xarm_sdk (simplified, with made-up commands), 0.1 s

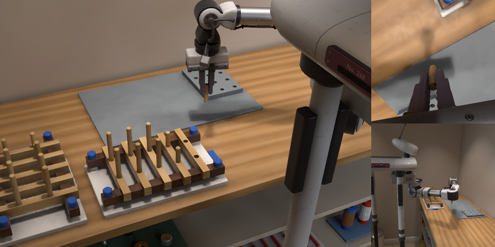R 646 115 120, 1 0 -100, 27 96 0, 11. Base. Camera -469 652 855, 76 -32 -57, -39 -92 0
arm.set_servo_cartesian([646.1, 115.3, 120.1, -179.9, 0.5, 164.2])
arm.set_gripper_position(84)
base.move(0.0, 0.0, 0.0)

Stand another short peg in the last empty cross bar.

arm.set_servo_cartesian([606.1, 152.3, 126.1, -179.8, 0.2, 164.2])
arm.set_gripper_position(0)
base.move(0.0, 0.1, 0.0)
